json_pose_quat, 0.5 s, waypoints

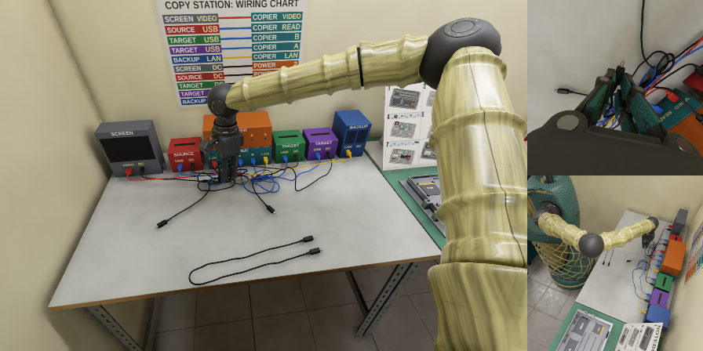R 749 -113 907, -1 6 -100, 98 20 0, 11. Base. Head -18 40. Camera 131 -27 1412, 73 -24 -64, -31 -95 0
{"arm": {"position": [0.749, -0.113, 0.907], "rotation": [0.025, -0.633, -0.774, -0.020], "gripper": 0.011}, "base": [0.000, 0.000, 0.000], "head": [-0.320, 0.699]}

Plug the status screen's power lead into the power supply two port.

{"arm": {"position": [0.761, -0.116, 0.919], "rotation": [0.011, -0.905, -0.424, -0.031], "gripper": 0.009}}
